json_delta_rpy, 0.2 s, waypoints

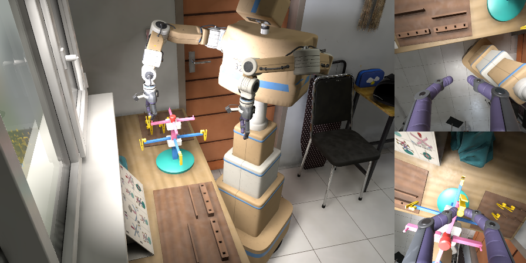R 450 -349 309, 1 -3 -100, -38 -93 3, 6, tips 0 -11 145, 0 11 146. L 356 119 350, 0 0 -100, -72 -70 0, 27, tips 0 22 146, 0 -22 147. Base. Camera 1419 688 1177, -65 -51 -57, -61 79 -1

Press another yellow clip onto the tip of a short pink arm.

{"right": {"position": {"x": 2.0, "y": 2.4, "z": -4.3}, "rotation": {"roll": 0.0, "pitch": -0.2, "yaw": 0.0}, "grip": 0.00, "thumb": {"thumb_x": 0.0, "thumb_y": 31.6, "thumb_z": -19.5}, "index": {"index_x": 0.0, "index_y": -42.8, "index_z": -31.5}}, "left": {"position": {"x": -0.1, "y": -0.1, "z": 0.0}, "rotation": {"roll": -0.1, "pitch": -0.2, "yaw": 0.0}, "thumb": {"thumb_x": 0.0, "thumb_y": 0.4, "thumb_z": -0.3}, "index": {"index_x": 0.0, "index_y": 0.6, "index_z": -0.9}}, "base": {"forward": -0.3, "left": 0.1, "turn_left": 0.0}}
